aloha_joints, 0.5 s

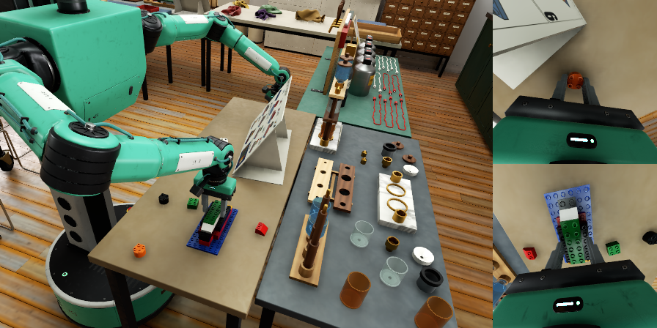R joints 91 24 -116 104 85 -65 -15, 521 -70 796, 0 0 -100, -99 -10 0, 45. L joints 61 81 -90 73 -78 69 -139, 444 679 741, -11 -16 -98, -80 60 -1, 30. Torso joints 604. Base. Camera 823 -685 1475, -27 76 -59, 92 38 8
[1.071, 1.407, -1.572, 1.275, -1.353, 1.209, -2.428, 0.27, 1.593, 0.422, -2.024, 1.810, 1.478, -1.136, -0.268, 0.41, 0.604, 0.000, 0.000, 0.000]

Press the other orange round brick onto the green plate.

[1.077, 1.454, -1.564, 1.334, -1.360, 1.218, -2.405, 0.00, 1.626, 0.444, -2.005, 1.844, 1.505, -1.165, -0.265, 0.45, 0.604, 0.000, 0.000, 0.000]
